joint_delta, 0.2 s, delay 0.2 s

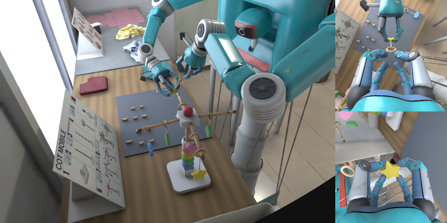R joints 41 62 -74 98 -44 48 -55, 337 -176 192, -21 82 -53, -59 -54 -60, 39, tips 0 -26 123, 27 0 123, 0 27 123, -26 0 123. L joints 62 17 -65 116 -127 77 -18, 314 -94 315, 13 -51 -85, -53 -76 37, 24, tips 0 19 123, 19 0 123, 0 -19 123, -18 0 123. Torso joints 638. Base. Camera 706 624 771, -31 -72 -62, -90 43 -6

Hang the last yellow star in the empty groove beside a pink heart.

R500500500500500500500485t500508497i486501495m503486495r509501497 L489479474464468476491499t500500500i499500500m500500500r500500500 B500500500
